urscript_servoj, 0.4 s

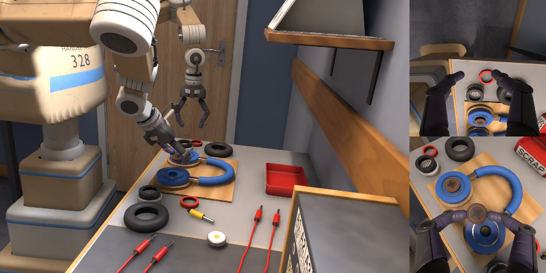R joints 101 22 -128 128 -28 -42 -140, 369 -68 55, 44 44 -79, 71 -70 0, 32, tips 0 -26 130, 0 23 131. L joints 110 28 -122 110 -63 6 -11, 372 232 59, 0 0 -100, 100 0 0, 51, tips 0 34 146, 0 -34 147. Torso joints 441. Base. Camera 463 -890 419, -3 94 -34, 100 6 6
servoj([1.7604, 0.3771, -2.2259, 2.2285, -0.4899, -0.7366, -2.4487]) # right
rq_move(189) # right
set_thumb([0.000, -0.026, 0.130]) # right
set_index([0.000, 0.023, 0.131]) # right
servoj([1.9126, 0.4930, -2.1302, 1.9198, -1.0950, 0.1129, -0.1914]) # left
rq_move(151) # left
set_thumb([0.000, 0.034, 0.146]) # left
set_index([0.000, -0.034, 0.147]) # left
set_torso([0.441])
set_base([0.000, 0.000, 0.0000])

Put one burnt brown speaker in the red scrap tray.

servoj([1.7607, 0.3766, -2.2259, 2.2292, -0.4908, -0.7374, -2.4476]) # right
rq_move(219) # right
set_thumb([0.000, -0.024, 0.129]) # right
set_index([0.000, 0.020, 0.130]) # right
set_base([-0.002, -0.001, 0.2069])
